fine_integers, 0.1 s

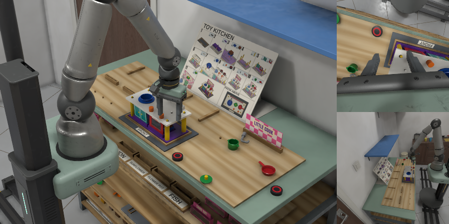R 359 -62 157, 0 0 -100, -36 93 0, 62. Base. Camera -540 -1154 1094, 53 65 -55, 77 -64 0
35947,-6207,15657,-5708,30866,16,6217,0,0,0

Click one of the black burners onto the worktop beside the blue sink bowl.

34979,-10194,13704,-9589,29899,21,6217,-3,14,0
